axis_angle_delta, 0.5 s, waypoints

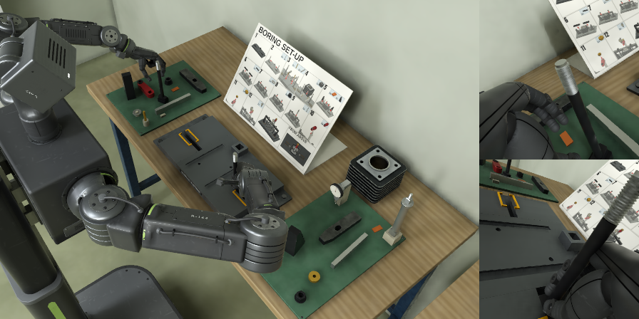R 468 -102 43, -13 28 -95, 71 70 10, 3, tips 12 31 104, 20 45 105, 5 48 105, -9 36 47, -18 35 43. L 507 400 95, 4 -36 -93, -98 15 -10, 32, tips 13 -17 105, 20 -61 106, 5 -62 105, -8 -34 56, -18 -33 50. Base. Camera -51 -797 1162, 40 52 -76, 79 -61 0

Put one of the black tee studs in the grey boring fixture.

right position: 0.1 1.0 0.0; rotation: 0.06 -0.99 -0.13 0.1; gripper: 0.0; thumb: 0.0 1.2 -0.5; index: -0.1 -0.5 -0.2; middle: 0.0 -0.6 -0.2; ring: 0.0 0.0 0.0; little: 0.1 0.0 0.0
left position: 0.0 0.0 0.0; gripper: 3.2; thumb: 0.0 0.0 0.0; index: 0.0 0.0 0.0; middle: 0.0 0.0 0.0; ring: 0.0 0.0 0.0; little: 0.0 0.0 0.0
base: 0.0 0.0 0.0
